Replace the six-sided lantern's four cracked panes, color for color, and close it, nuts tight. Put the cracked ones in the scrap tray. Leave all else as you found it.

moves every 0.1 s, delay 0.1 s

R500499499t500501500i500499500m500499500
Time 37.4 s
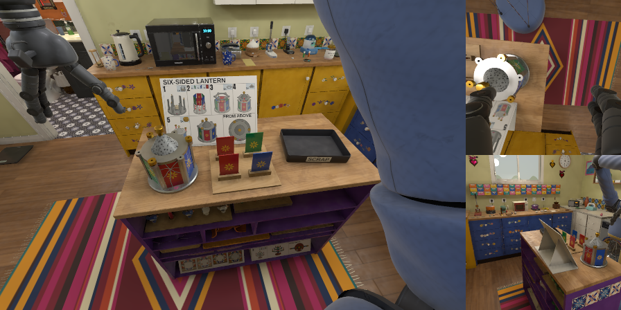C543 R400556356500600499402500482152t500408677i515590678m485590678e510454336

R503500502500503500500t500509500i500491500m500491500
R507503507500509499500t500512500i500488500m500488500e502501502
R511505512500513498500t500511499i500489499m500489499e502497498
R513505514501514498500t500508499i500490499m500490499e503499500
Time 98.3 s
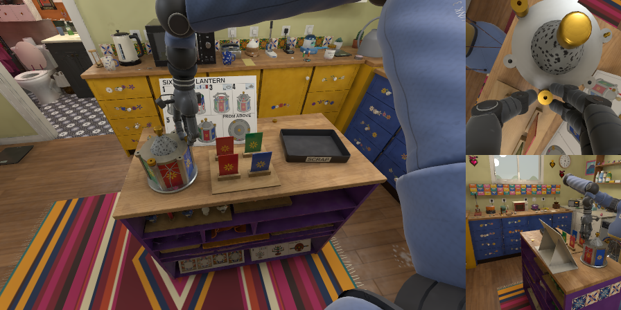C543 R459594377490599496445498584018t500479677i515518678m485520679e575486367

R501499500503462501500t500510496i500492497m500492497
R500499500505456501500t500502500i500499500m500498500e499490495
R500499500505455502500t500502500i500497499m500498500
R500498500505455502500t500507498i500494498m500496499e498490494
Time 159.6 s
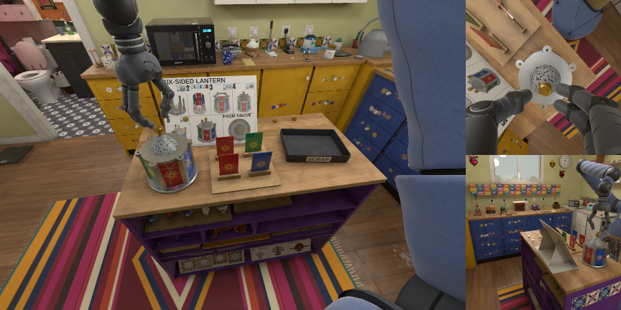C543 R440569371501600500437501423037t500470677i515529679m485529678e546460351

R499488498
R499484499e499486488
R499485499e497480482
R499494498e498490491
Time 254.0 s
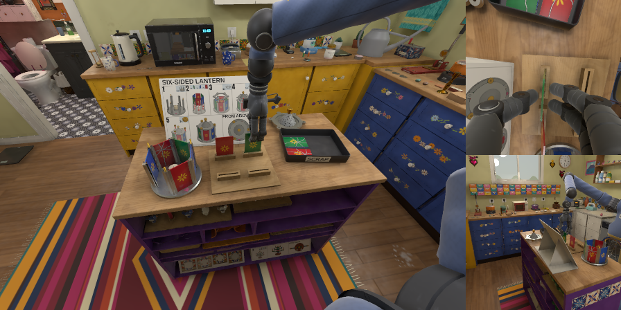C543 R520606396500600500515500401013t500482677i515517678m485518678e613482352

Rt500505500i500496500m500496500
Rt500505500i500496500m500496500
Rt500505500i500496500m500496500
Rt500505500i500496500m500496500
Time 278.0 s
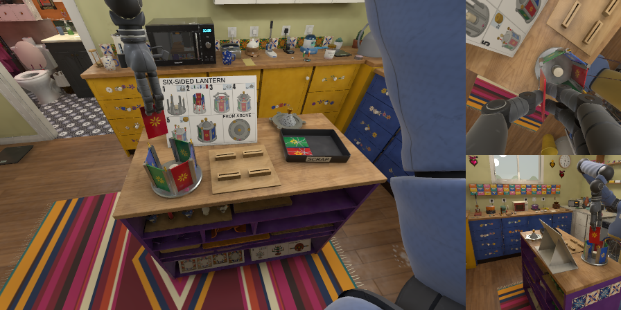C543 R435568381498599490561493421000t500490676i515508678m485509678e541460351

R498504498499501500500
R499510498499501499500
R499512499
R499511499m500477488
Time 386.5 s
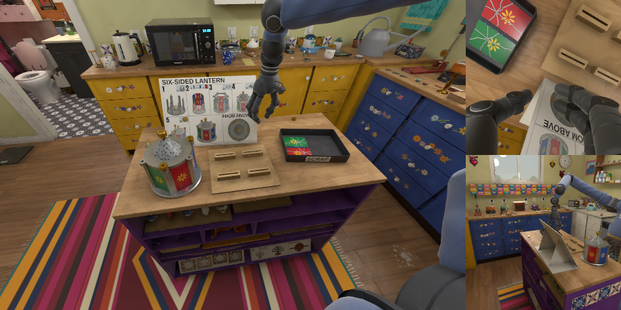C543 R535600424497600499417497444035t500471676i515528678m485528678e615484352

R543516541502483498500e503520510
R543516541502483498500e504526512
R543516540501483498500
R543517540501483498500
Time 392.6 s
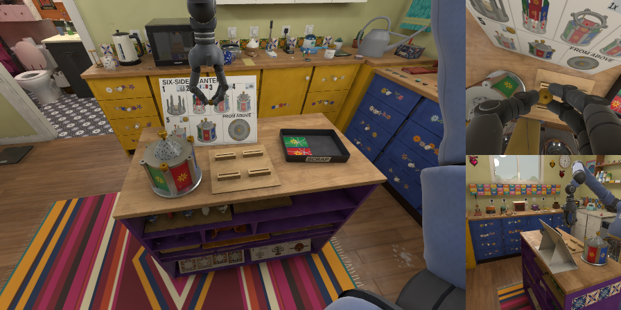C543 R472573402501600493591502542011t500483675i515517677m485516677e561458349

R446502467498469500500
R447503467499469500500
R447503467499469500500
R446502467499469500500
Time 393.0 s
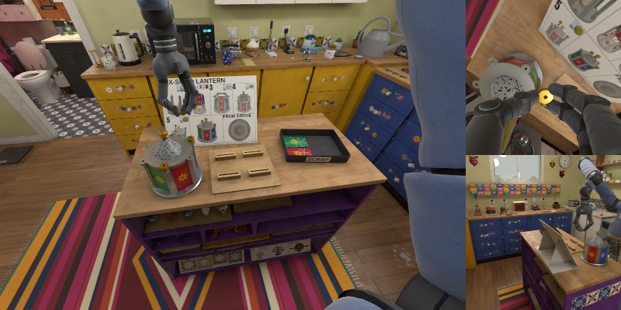C543 R449575387506600493561502579011t500483675i515517677m485516677e538454344

R447504467499470500500
R455508472500474500500
R465512478500480500500
R481517487500489501500
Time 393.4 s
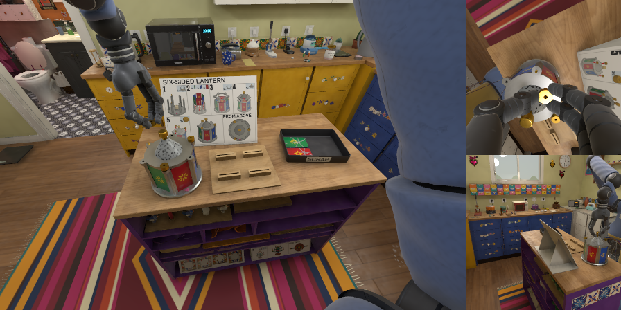C543 R428579375510599495522503598011t500483675i515517677m485516677e519453338

R494522496
R501521500
R501517499
R500509499500500500500
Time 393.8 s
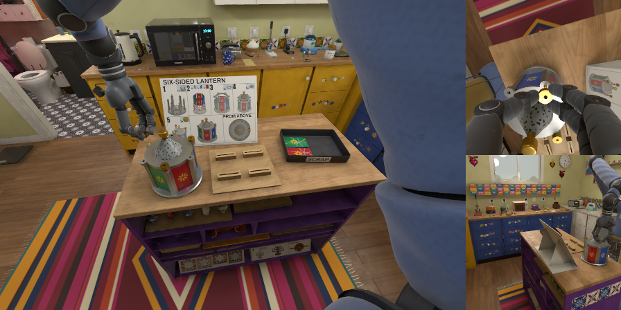C543 R425588373510599495516503599011t500483675i515517677m485516677e516457342

hold
hold
hold
hold
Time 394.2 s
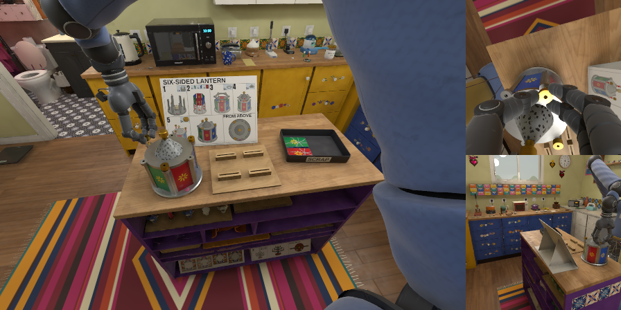C543 R425590373510599495516503599011t500483675i515517677m485516677e516458342

R500499499
R500499499
R500499499
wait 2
R499502499
R498505499500501499500
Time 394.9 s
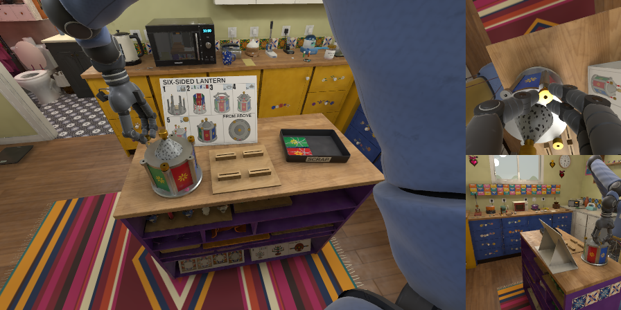C543 R425590373510599495516503599011t500483675i515517677m485516677e516458342

R498506499
R498505498
R499503498
R500502499
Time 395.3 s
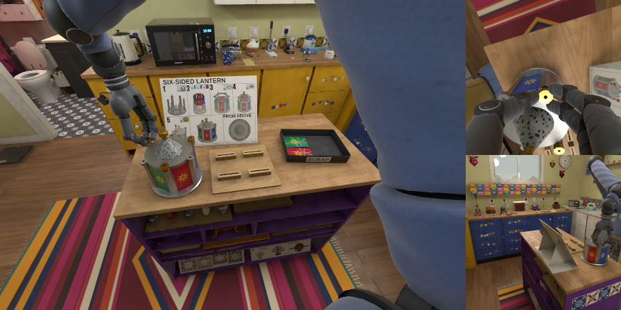C543 R425593373511599495517503599011t500483675i515517677m485516677e515460343

hold
hold
R499499499
hold
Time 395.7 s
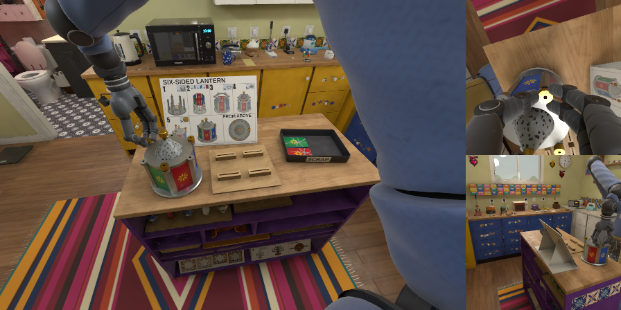C543 R425593373510599495517503599011t500482675i515516677m485516677e515460344

hold
R500501499
R500502498501504500500
R500502498503522499500
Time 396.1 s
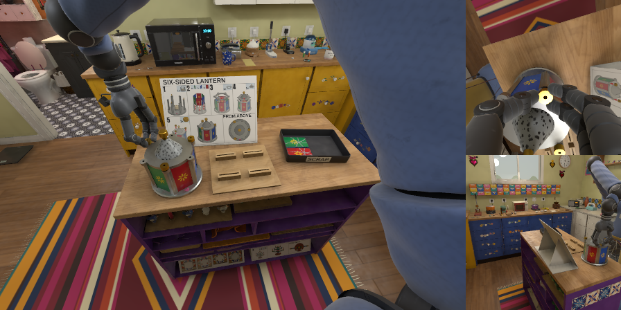C543 R425594373510599495519503598011t500482676i515516676m485516677e515460344

R499501499504541498500m500493497
R498501499505549498500
R499501499506550498500
R499501499505550497500t500509497m500492497e501518514
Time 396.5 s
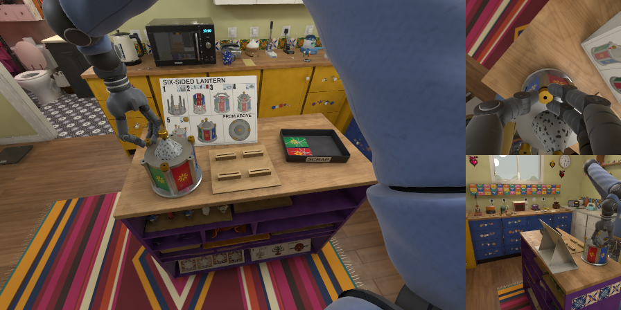C543 R424594373510599496577495564011t500482675i515516676m485516677e518467351

R498501500505549497500t500510496i500493498
R499501500505549497500
R499501500505549498500t500509497
R500501500506550498500
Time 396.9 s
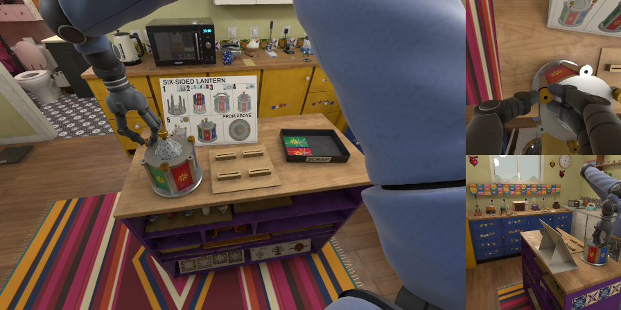C543 R424594373510599496599489493011t500483675i515517677m485516677e520474357

R500501500506550497500e498517510
R500501500505549497500
R500501499505549497500
R500501499505549497500t500507498
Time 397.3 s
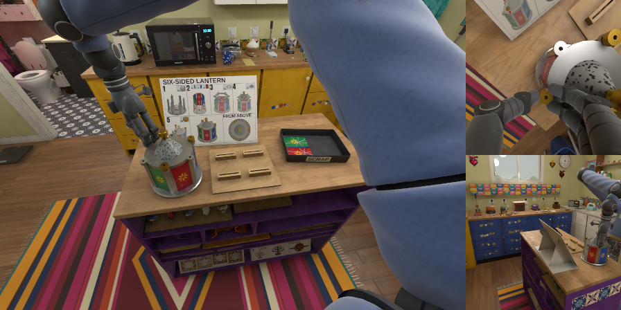C543 R424593374511599496566490426011t500483675i515517677m485516677e521481361

R500501499505547498500e499514508
R500501499505544498500i500493497m500493497e498506503
R501501499505544497500e496500499
R500501499505545497500t500507498i500493498m500494498e497504501
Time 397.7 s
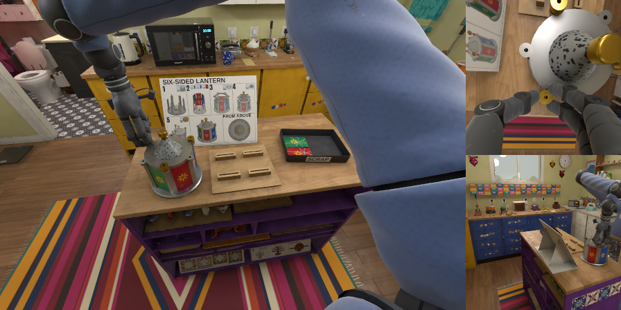C543 R425594374512599496503496400011t500483676i515517677m485516676e521484362

R500501499505547498500t500507497e500507504
R501501499505545498500e500500500
R501501498504543498500e499501500
R500501498504541498500e500505503
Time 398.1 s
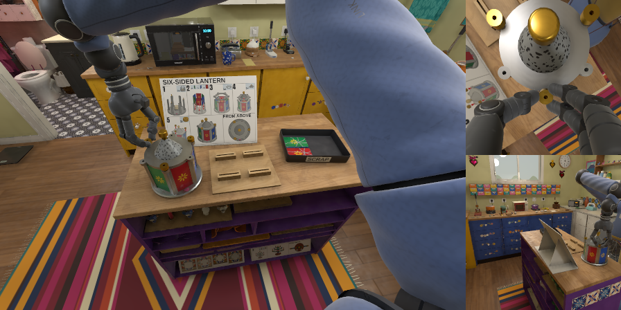C543 R425594374512599495439503421011t500482676i515516677m485516676e521484363

R500501499505542498500e499499499
R500501498505542498500
R500500498504542498500e501509505
R500500499504542498500t500510497e500500500
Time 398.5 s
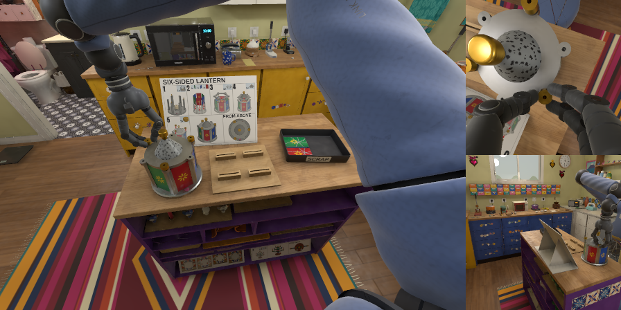C543 R425593374511599495404509474011t500481676i515516677m485515676e522485364

R500501498505541498500e499497498
R500500498505541498500
R500500498504542498500e500507504
R500501498504542498500t500508497i500496499m500496499e498498499
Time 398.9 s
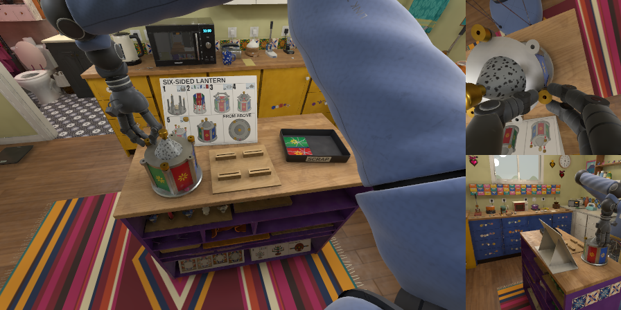C543 R425593373511599494408512537011t500481676i515515677m485515676e523485364

R500501497505542498500t500507497i500497499m500497499
R500500497504538498500e500508504
R500501498502522499500i500497499m500497499
Rm500496499
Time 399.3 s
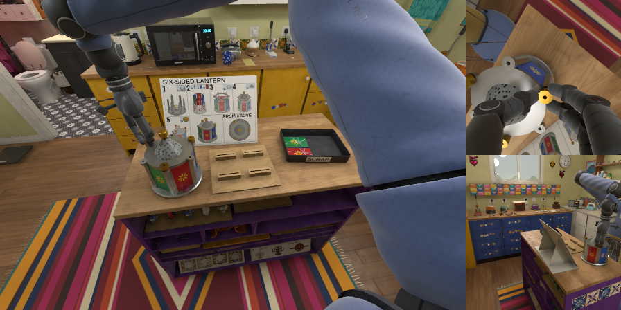C543 R425593373510599495438510578012t500482676i515516677m485516677e524485364

R500500499i500496499
Rt500508497i500495499m500495499
R500500499500500499500t500506498i500497499m500496499
Rt500502500i500499500m500499500e496497498
R500498499499496499500t500499500i500501500m500501500e495488492
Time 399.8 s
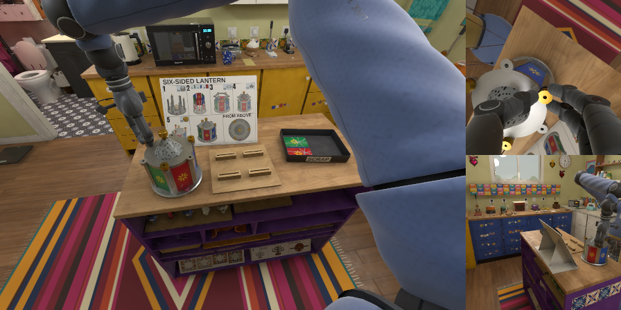C543 R425593373510599495439510578012t500481676i515516676m485516677e523484364

R500496498498482500500t500498500i500503500m500503500e494482488
R500494499497468501500t500497499i500504500m500504500e495482488
R500493499496460502500t500496500i500504500m500505500e496483489
R499492499495456502500t500497500e495484488
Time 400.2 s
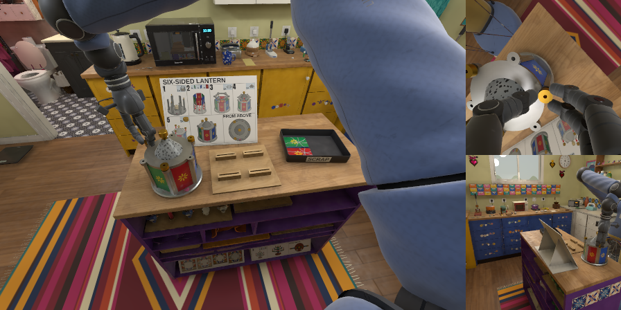C543 R426592373511599495416512552019t500478676i515520677m485519677e522476358

R499492500495453502500t500497500e494484487
R499495500495452502500i500502500m500502500e493484487
R500498500495453502500i500502501e493485487
R499499500495455502500t500499500m500502501
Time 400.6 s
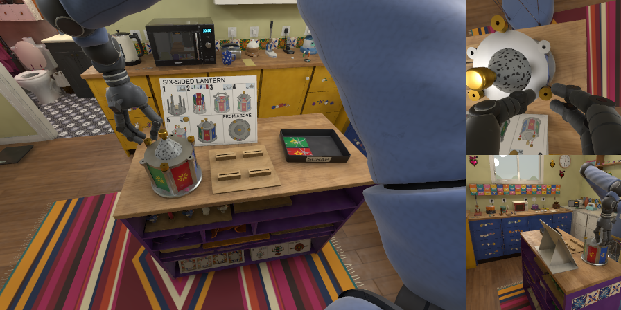C543 R426590373512599495402511482025t500475676i515523677m485523677e519468352

R499498500495458502500e494494493
R499499499496460502500i500501500
R498499500496457502500
R498499500495453502500
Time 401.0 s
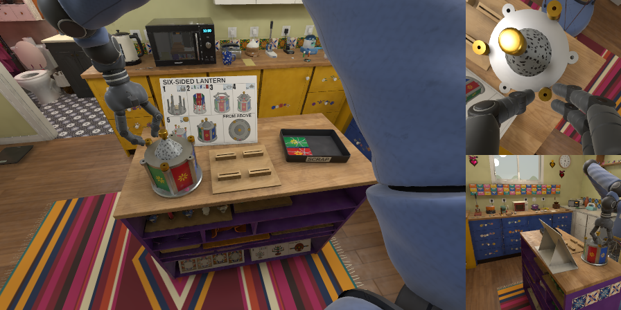C543 R425590374512599495434504425027t500474676i515524678m485524678e517464347

R498499499495451502500e489486484
R498498499495450502500
R498498498495450502500e489486482
R498499499494449503500
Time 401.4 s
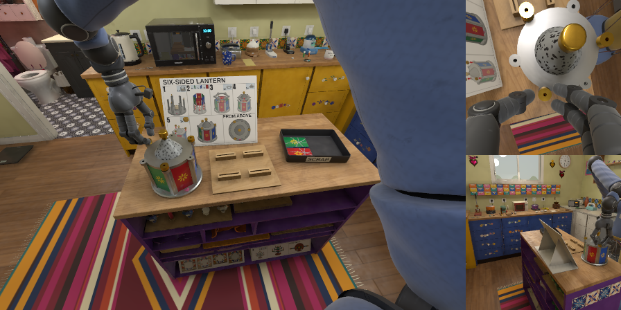C543 R425590374512599496505495400028t500474676i515525678m485524678e512457339

R499499499494448503500e489486481
R499499498495448502500
R498498497495448503500
R499499497494447503500
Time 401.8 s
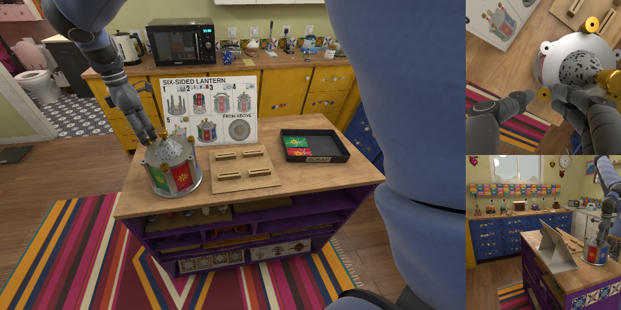C543 R424590374512599496575489435028t500474676i515525678m485524678e508450330

R500499498494446503500e487490479
R499499498494445503500
R499498497494447503500
R500498498495454502500e494497492
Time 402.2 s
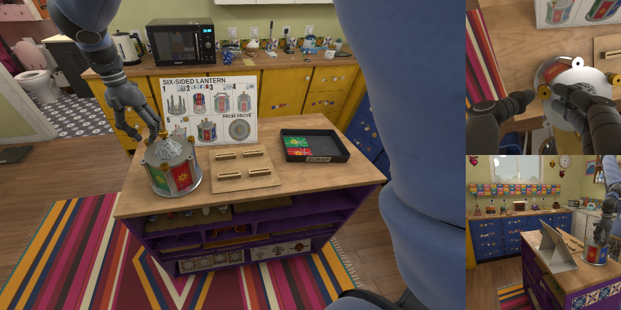C543 R424590373511599496598490514028t500474676i515525678m485524678e502445320

R501499499496459502500e500501502
R501501499496461502500e503503507
R501503499496462502500e500503504
R501504498496462502500e498504504
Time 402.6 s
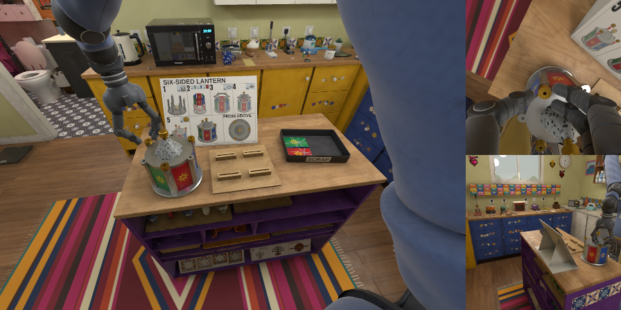C543 R424591373510599496570496571028t500474676i515525678m485524678e502445320

R500504497496461501500e498504504
R500505498496461501500e499506507
R501505499496463502500e499506506
R501503499497476501500e499504504
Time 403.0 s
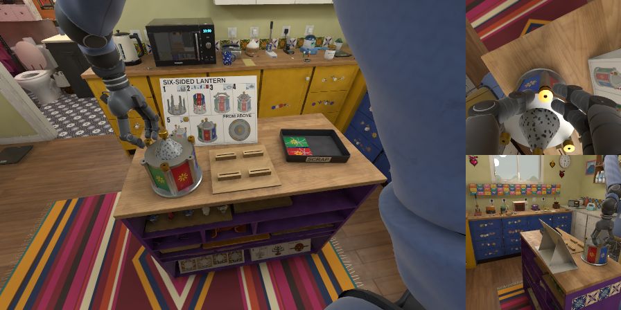C543 R425593373510599496517503598028t500474676i515525678m485524678e502446321

hold
hold
hold
Rt500504500i500496500m500495500
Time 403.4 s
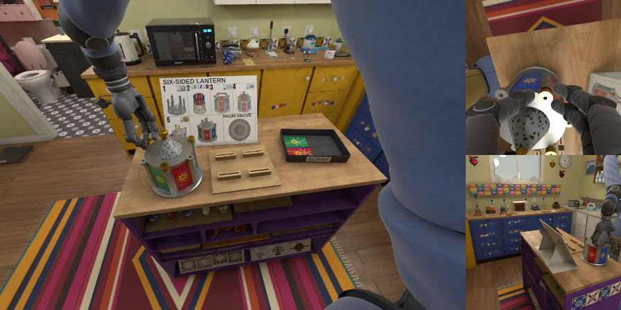C543 R425594373510599495503504600028t500474676i515525678m485524678e502446321

Re504505509
Rt500504500i500496500m500495500
R500499500500504500500t500504500i500496500m500496500e505506512
R499499499503523499500t500501500i500499500m500499500e509509518
